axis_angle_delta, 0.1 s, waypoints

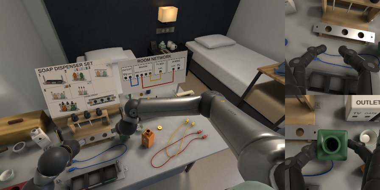R 577 -63 898, 56 4 -82, 7 -100 0, 48, tips 0 -34 145, 23 88 141, 0 32 146, -23 88 141. L 512 173 966, 65 5 -76, 10 -100 2, 22, tips 0 21 145, 23 -102 130, 0 -19 147, -23 -102 130. Base. Camera 133 -26 1542, 70 -24 -68, -33 -95 0

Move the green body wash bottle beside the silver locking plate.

right position: -0.1 0.5 -1.6; rotation: -0.99 0.16 -0.05 0.5; gripper: 3.3; thumb: 0.0 2.2 -0.6; index: 0.0 0.0 0.0; middle: 0.0 -3.4 -1.2; ring: 0.0 0.0 0.0
left position: 0.0 0.0 0.0; rotation: -0.36 -0.13 -0.93 0.2; gripper: 2.1; thumb: 0.0 0.1 0.0; index: 0.0 -0.1 -0.2; middle: 0.0 0.0 0.0; ring: 0.0 -0.1 -0.2
base: -0.1 0.1 0.0
